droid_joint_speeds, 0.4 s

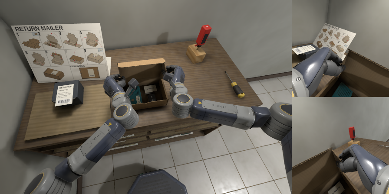R joints 32 67 -99 91 -7 -72 150, 653 -114 988, 75 36 -56, 55 -80 22, 0, tips 21 44 122, 20 61 127, 3 53 126, -12 47 120, -28 49 109. L joints 29 49 -80 90 -20 -70 132, 651 96 987, 75 -37 -55, -56 -80 -22, 1, tips 20 -40 124, 19 -60 128, 4 -51 124, -12 -45 120, -28 -49 109. Torso joints 595. Base. Camera 260 64 1473, 48 -11 -87, -19 -98 2

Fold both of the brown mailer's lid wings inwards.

[-0.03, -0.06, 0.00, 0.05, -0.03, -0.14, 0.03, 1.00, -0.001, -0.002, 0.003, 0.000, 0.000, 0.000, 0.000, -0.003, -0.002, 0.000, 0.000, 0.000, 0.000, 0.000, 0.000, 0.05, -0.03, -0.04, 0.04, -0.02, 0.03, 0.01, 0.99, -0.003, 0.002, 0.000, 0.002, 0.002, -0.003, 0.000, 0.000, 0.000, 0.000, 0.000, 0.000, 0.000, 0.000, 0.000, 0.000, 0.000, 0.000, 0.000]
